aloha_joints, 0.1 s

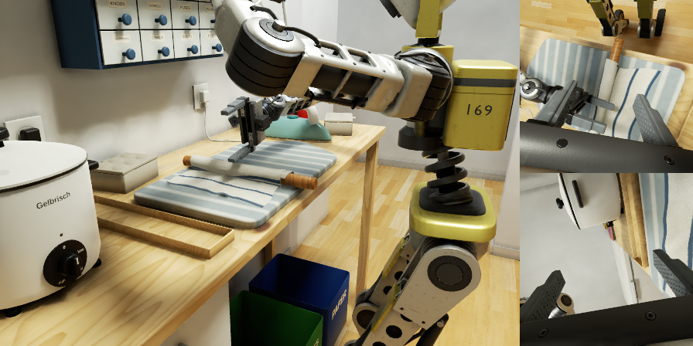R joints 73 29 -88 100 -48 12 32, 451 120 143, 15 97 -17, -3 -17 -98, 110. L joints 107 52 -71 100 132 -106 56, 352 172 302, -22 -38 -90, 11 91 -41, 70. Torso joints 427. Base. Camera 32 974 380, 35 -87 -33, -93 -37 -1
[1.865, 0.902, -1.242, 1.750, 2.309, -1.846, 0.970, 0.64, 1.277, 0.501, -1.539, 1.739, -0.845, 0.203, 0.551, 1.00, 0.427, 0.000, 0.000, 0.000]

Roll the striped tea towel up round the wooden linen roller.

[1.864, 0.902, -1.242, 1.750, 2.308, -1.846, 0.969, 0.64, 1.243, 0.590, -1.497, 1.796, -0.832, 0.248, 0.519, 1.00, 0.427, 0.000, 0.000, 0.000]
